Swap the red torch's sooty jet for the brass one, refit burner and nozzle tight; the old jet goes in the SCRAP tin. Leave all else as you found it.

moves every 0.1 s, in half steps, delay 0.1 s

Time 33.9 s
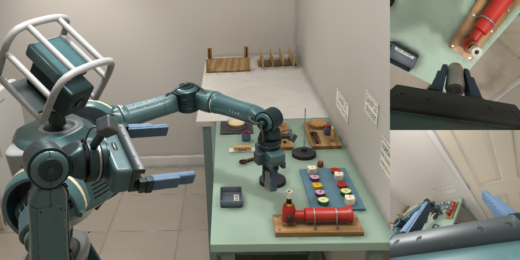C522 R489589439587518545538535414110e432653408 L544688578500600500529500404033e487627627

L466598500499514501500
L476592499500512500500
L486572497500510500500
L494550497500508500500
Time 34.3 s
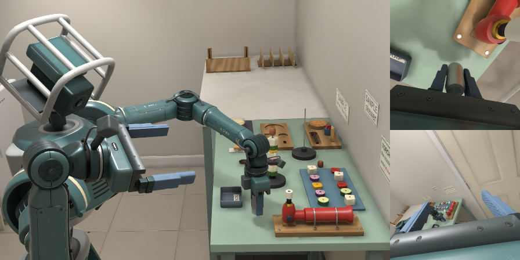C522 R489589439587518545538535414110e432653408 L535709579500600500520500402033e485636631

L499526499
hold
hold
hold
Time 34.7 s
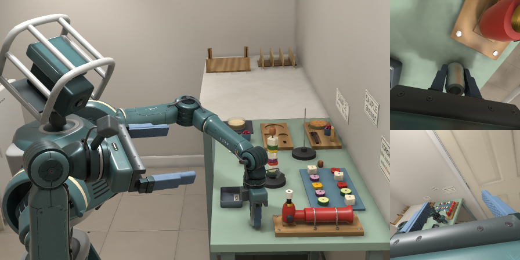C522 R489589439587518545537535414110e432653408 L535716578500600500516500401033e485639631

hold
L500506500
L500514500
L500514500
L500510500
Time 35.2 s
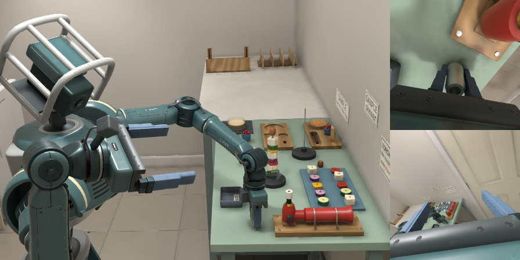C522 R489589439587518545537535414110e432653408 L535718578500600500516500401033e485640631

hold
L500504500500500500514
L500502500
hold
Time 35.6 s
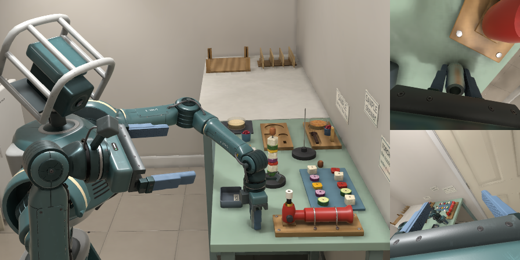C522 R489589439587518545537535414110e432653408 L535719578500600500516500401038e485641630

hold
hold
hold
L500478500
L500452500
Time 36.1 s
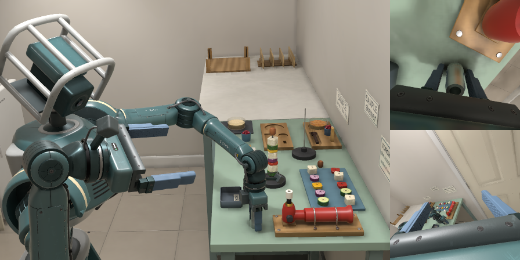C522 R489589439587518545537535414110e432653408 L534718578500600500516500401047e485641630

L500428500
L500416500500502497491e493456513
L511430497496508487500e489464520
L523454494490514476500e486476523
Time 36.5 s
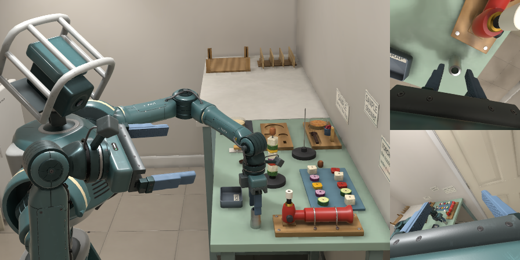C522 R489589439587518545538535414110e432653408 L535702578502600499515499401041e484634633

L530466493490516470500e483486525
L534466494492518469500
L537466492493518467500
L535468493494516466500
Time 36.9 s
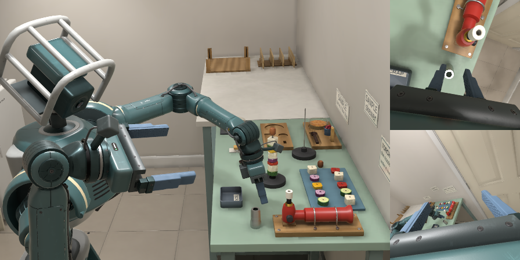C522 R489589439587518545538535414110e432653408 L542694577524597491501490400038e481630638

L537468494494516466500
L538470493496516467500
L538470493499514465500
L538470493500514466500
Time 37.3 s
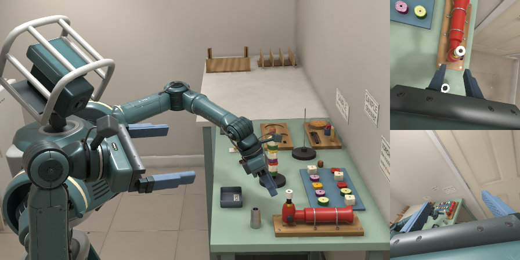C522 R489589439587518545537535414110e432653408 L550688575546587484486489402038e478630642

L540472494500514466500
L538476493501514465500
L535488493503510466500
L530500496504508470500
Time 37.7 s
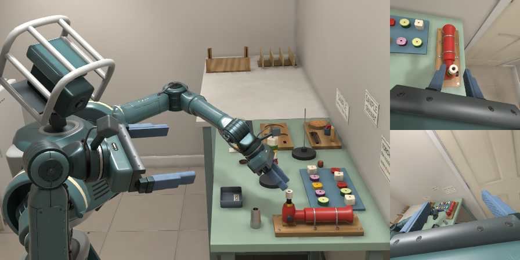C522 R489589439587518545538535414110e432653408 L558682573565573478473496404038e477631644

L517504497503506483500
hold
hold
hold
L500514500
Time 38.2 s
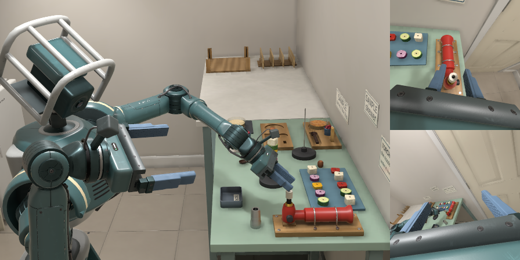C522 R489589439587518545537535414110e432653408 L561682573572566477470500405038e476633644

L497524500
L499528499
L499524499
L499518499
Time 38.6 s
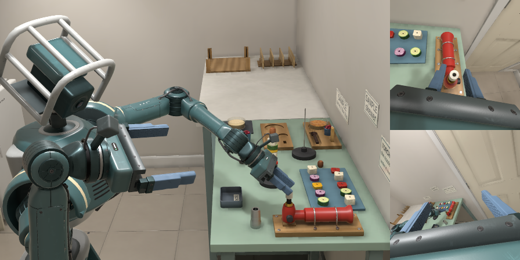C522 R489589439587518545537535414110e432653408 L561686573572566477470500405038e477635644

L500512500500500500476
L500508500
hold
hold
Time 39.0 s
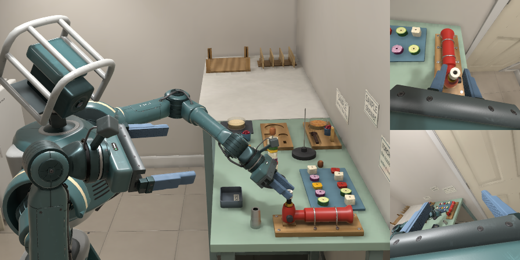C522 R489589439587518545537535414110e432653408 L561690573572566477470500405029e477637644

L500500500
hold
L500500500500500500494
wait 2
L500484500
L500470503
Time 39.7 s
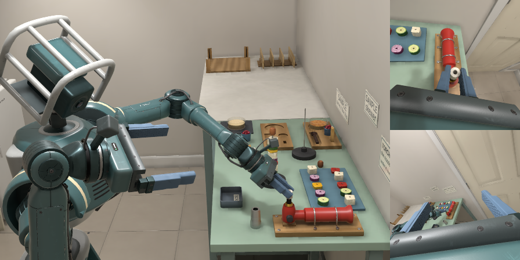C522 R489589439587518545537535414110e432653408 L561690573572566477470500405019e477637644

L496472518
L492490534
L487524555e467504535
L483554571e459516541
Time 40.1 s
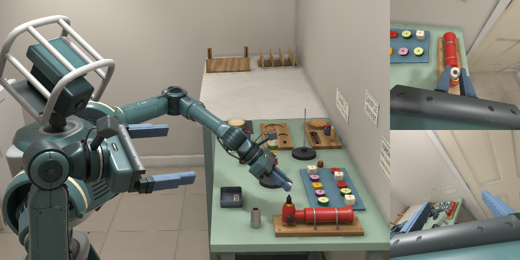C522 R489589439587518545538535414110e432653408 L560685576572566477470500405019e474635647

L482572575e458528540
L482578572e462528533
L486580565e466530525
L489576554e475530517
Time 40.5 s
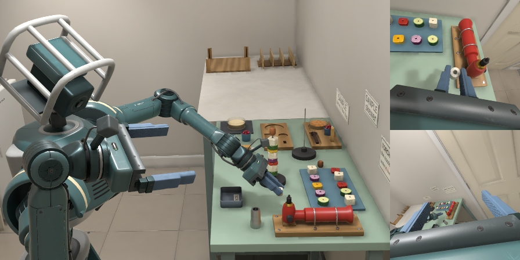C522 R489589439587518545538535414110e432653408 L556699592572566477470500405019e466640655

L492562537e486524508
L494546520501500499500e496518501
L497522508
L499506501
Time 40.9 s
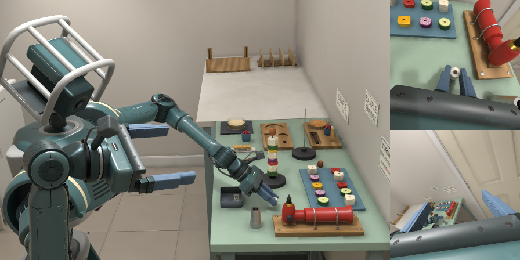C522 R489589439587518545538535414110e432653408 L554713601572566477470500405019e462645657

hold
hold
L501506499
L501514499
L500514500
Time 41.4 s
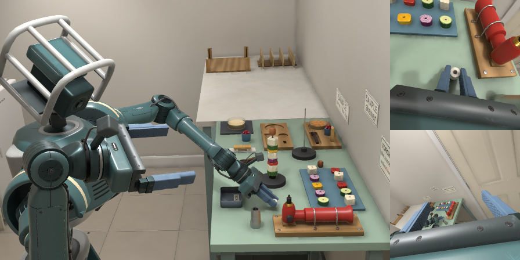C522 R489589439587518545537535414110e432653408 L554714601572566477470500405019e462646657

L500510500
L501506501
L501504501500500500515
hold
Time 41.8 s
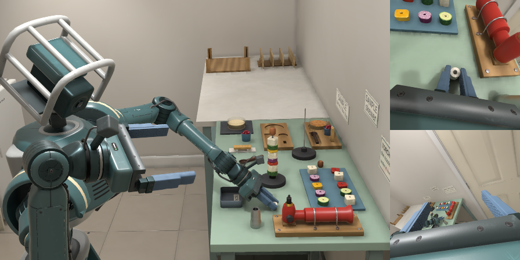C522 R489589439587518545537535414110e432653408 L554717601572565477470500405019e462648656

hold
hold
hold
hold
L499480499
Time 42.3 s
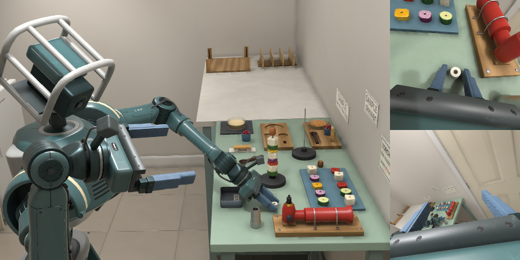C522 R489589439587518545537535414110e432653408 L554717601572566477470500405034e462648656

L500456497
L503434486500500500497
L507422470e508464497
L513416453e521464487
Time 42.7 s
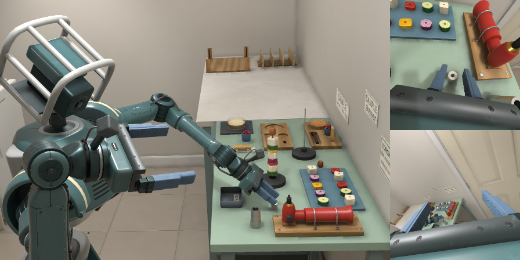C522 R489589439587518545537535414110e432653408 L554708600572566477470500405032e462644657

L514416438e533462479
L516420428
L518424425
L517446426
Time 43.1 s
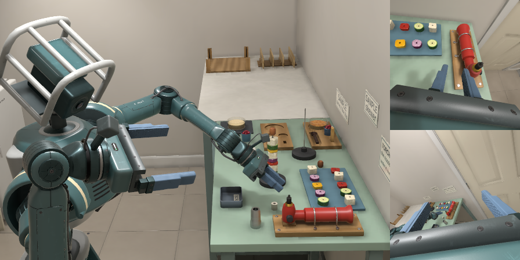C522 R489589439587518545537535414110e431652407 L557690587572566477470500405031e468636653

L516472434
L510500456
L506522480
L503520494
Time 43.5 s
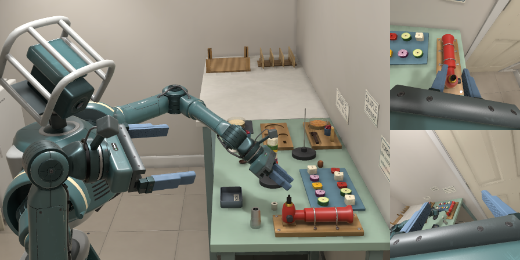C522 R489589439587518545537535414110e431652407 L561683574572566478470500405031e476634645

hold
hold
L500514500
L500528500
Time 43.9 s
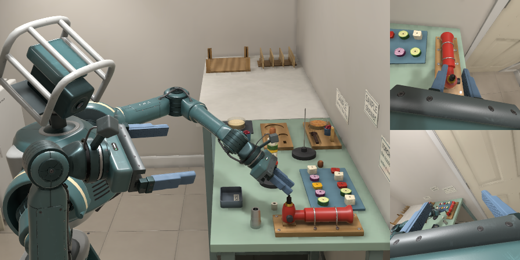C522 R489589439587518545537535414110e431653407 L561686573572566477470500405031e477635644

L500534500e501508499
L500528500
L500522500
L500514500500500500469
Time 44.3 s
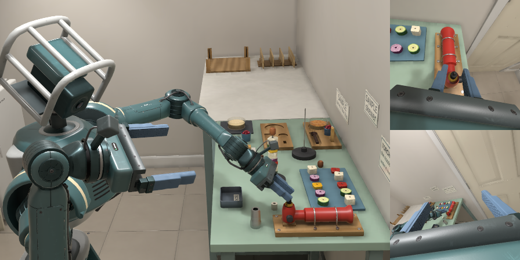C522 R489589439587518545537535414110e432653407 L561692573572566477470500405031e477637643

L500508500
hold
hold
hold
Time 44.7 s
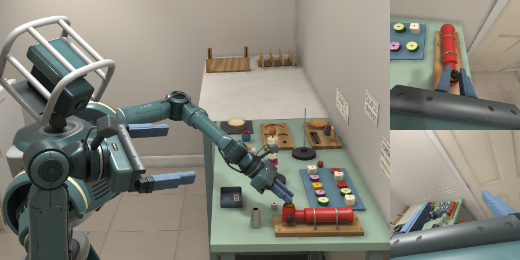C522 R489589439587518545537535414110e432653407 L561694573572566477470500405014e477639643

L500500500
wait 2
L500482500
L497468503
L483474520
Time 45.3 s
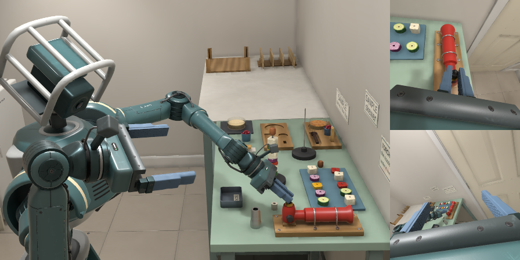C522 R489589439587518545537535414110e432653407 L561693573572566477470500405013e477638643

L466492540
L449506559
L438514571e435498562
L435520574
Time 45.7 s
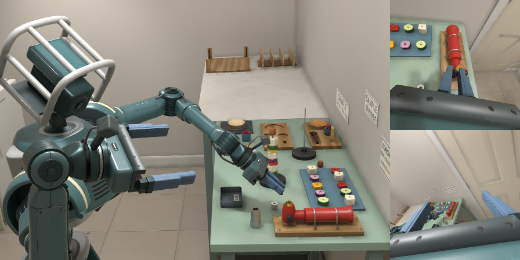C522 R489589439587518545538535414110e432653407 L554690581572565477470500405013e470637651

L436520572
L435524574
L435528574
L436530572
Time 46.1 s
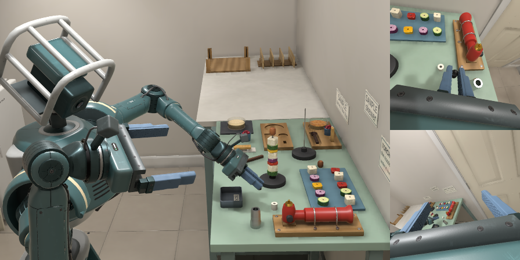C522 R489589439587518545538535414110e432653408 L539694597572565477470500405013e452638664

L438532571
L443532565
L449534557
L463532540
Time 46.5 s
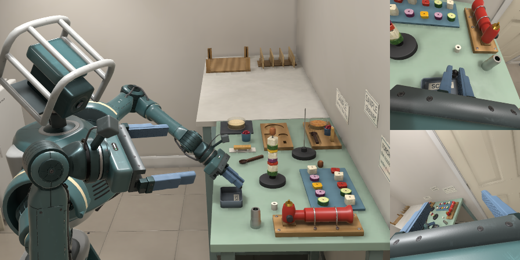C522 R489589439587518545538535414110e432653408 L526701612572565477470500405013e433639671

L480528525
L493516510
L497506503
hold
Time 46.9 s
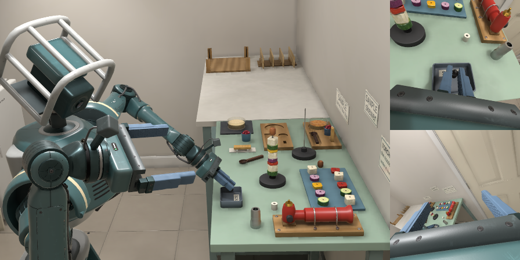C522 R489589439587518545538535414110e432653408 L520707618572565477470500405013e426639672

hold
L504514499
L507528496
L507534496
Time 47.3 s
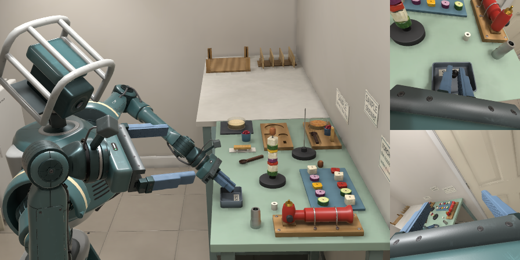C522 R489589439587518545537535414110e432653408 L521709618572566477470500405013e427639672

L506532497
L503524497
L501516499
L501508499
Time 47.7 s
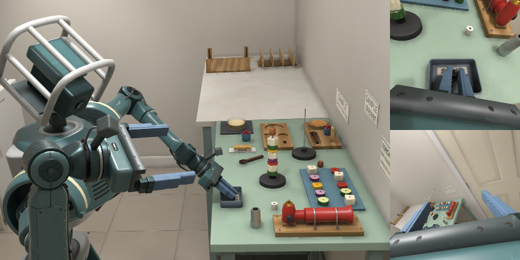C522 R489589439587518545537535414110e432653408 L522715617572566477470500405013e431641671

L501506499500500500513e500508497
Le499508499
hold
hold
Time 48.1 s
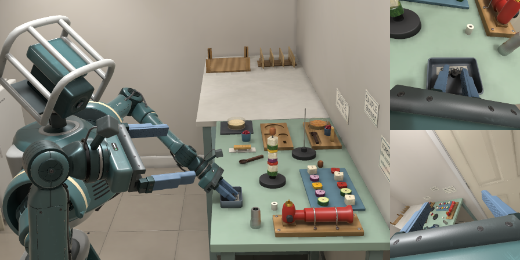C522 R489589439587518545537535414110e432653408 L522716617572566477470500405026e432642671

hold
hold
L500474500
L504448501500498500506
L521438507500496500500
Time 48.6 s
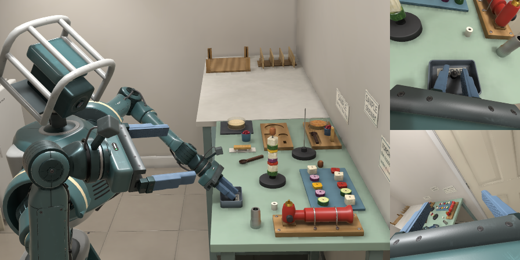C522 R489589439587518545537535414110e432653408 L522712617572565477470500405026e431641671

L538442521500492500500
L547454552500488497500
L545470582499486496500
L538484600499486496500
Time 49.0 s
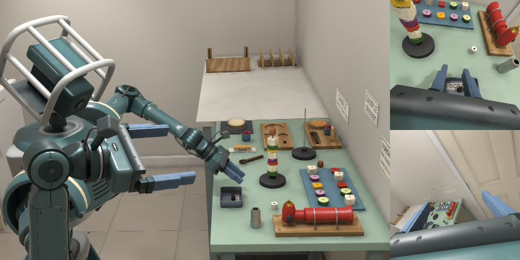C522 R489589439587518545537535414110e432653408 L530701625574565482477500403032e429639671

L535498606500488497500
L534508607500488497500
L534514605500486497500
L538518600500486497500
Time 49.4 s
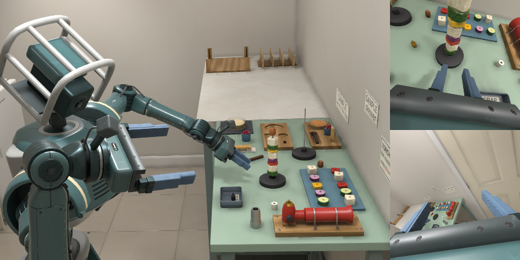C522 R489589439587518545538535414110e432653408 L538701648577563489486500401032e428639672

L545518596500486497500
L555520592500486497500
L564522583500486497500
L569518561501488499500e571520477
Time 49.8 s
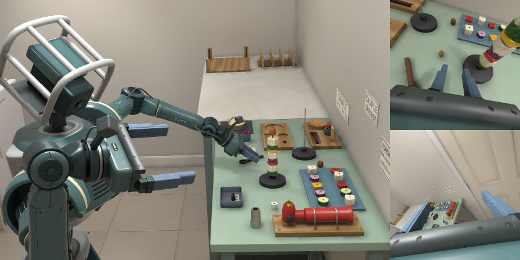C522 R489589439587518545538535414110e432653408 L549705669579561497497500400032e435641670

L568514540501490499500e569520473
L555506521500492497500e555518476
L534506508500494500500e535510482
L517502503
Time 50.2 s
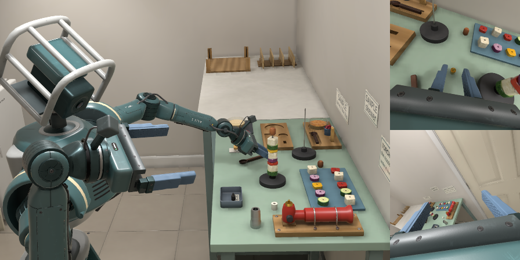C522 R489589439587518545537535414110e432652407 L562708677580560503504500400032e448646665

hold
hold
hold
L504514499
L510528499
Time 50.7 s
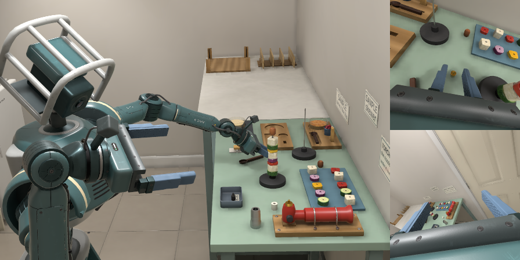C522 R489589439587518545537535414110e432653408 L563708677580560504505500400032e451646664

L513534499
L511530500
L507522499
L504514501500500500468
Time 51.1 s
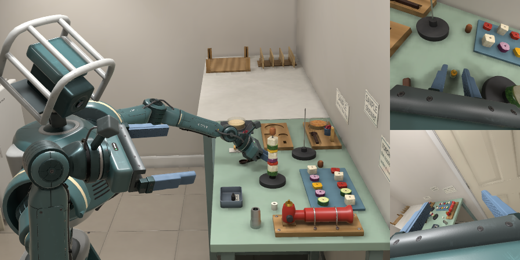C522 R489589439587518545537535414110e432653408 L565714677580560504504500400032e454651661

L503508500
hold
hold
hold
